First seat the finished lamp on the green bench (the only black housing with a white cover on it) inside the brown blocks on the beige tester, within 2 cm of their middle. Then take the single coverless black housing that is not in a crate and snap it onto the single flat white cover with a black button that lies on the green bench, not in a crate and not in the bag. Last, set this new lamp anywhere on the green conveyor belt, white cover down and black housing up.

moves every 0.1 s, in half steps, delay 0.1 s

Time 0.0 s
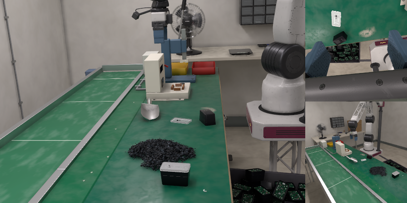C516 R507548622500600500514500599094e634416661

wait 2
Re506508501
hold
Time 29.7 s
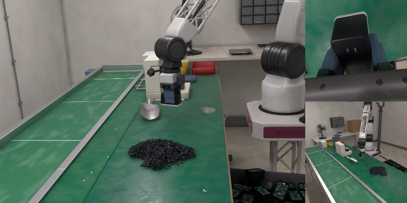C516 R511600593500600500547500588040e613445648

R411486513e450514490
R404494514
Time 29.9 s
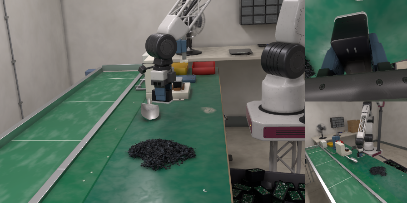C516 R501598594501600500547499588040e608447647

R396498516
R391500515
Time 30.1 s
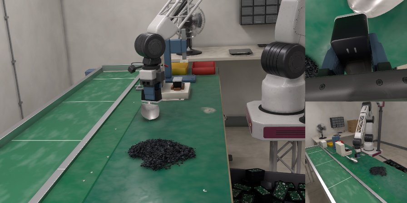C516 R490598596501600500547499588040e600449645

R390498517
R390500517
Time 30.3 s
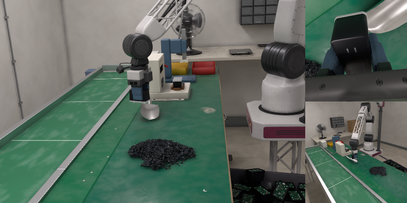C516 R479598597501600500547499588040e592451643

R389500516
R389500516
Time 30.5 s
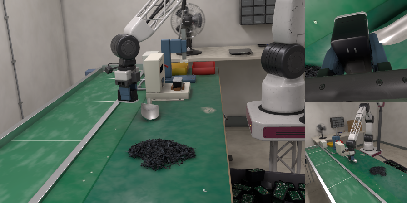C516 R467598599501600500547499588040e583453642

R389500516
R391500515e427538494
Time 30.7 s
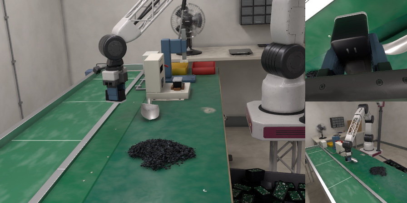C516 R455598601501600500547499588040e575456641

R391502515
R396506516
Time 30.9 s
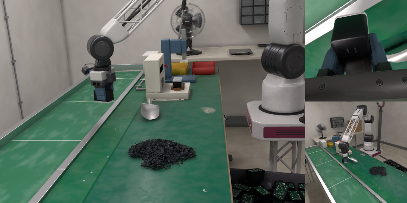C516 R443598602501600500547499588040e567461641

R409512514
R422518510
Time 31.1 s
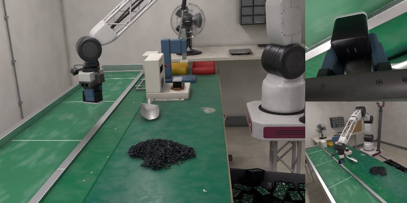C516 R433599604501600500547499588040e559464640

R439532509
R455542506
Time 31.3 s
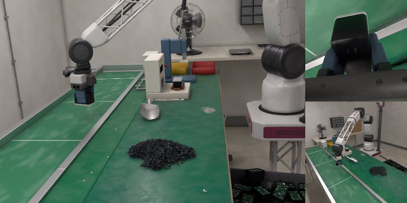C516 R426602605501600500547499588040e553468640

R470554503
R483564502
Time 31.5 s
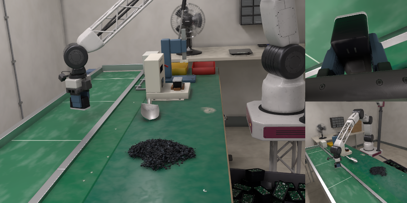C516 R423608606501600500547499588040e549472639

R490564501
R495554501
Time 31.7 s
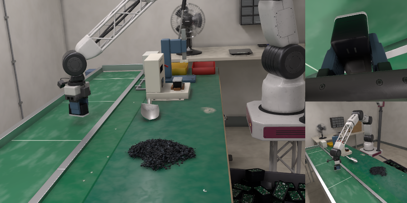C516 R421615606500600500547499588040e546476639

R497538501
R500524500
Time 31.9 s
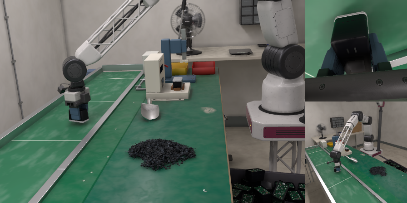C516 R421619606500600500547499588040e544478638

R500510500
hold
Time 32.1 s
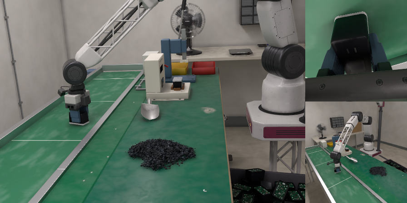C516 R421620606500600500547500588040e543478638

hold
R500500500
hold
hold
hold
R500500500500500500530
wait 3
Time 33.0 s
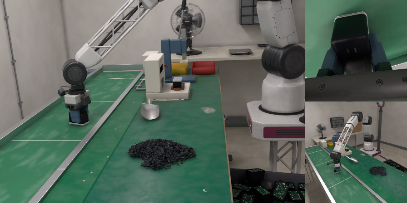C516 R421620606500600500547500588044e543478638

hold
hold
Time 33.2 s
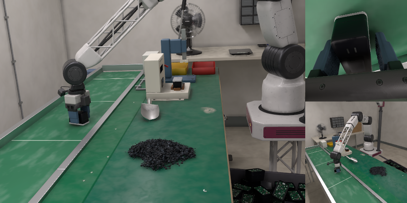C516 R421620606500600500547500588070e543478638

hold
hold
R500494500
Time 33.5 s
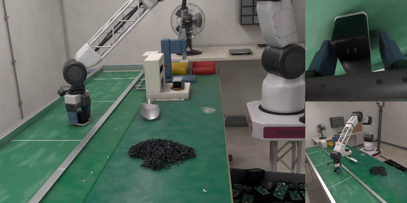C516 R421620606500600500547500588070e543478638

R500480500
R501462498
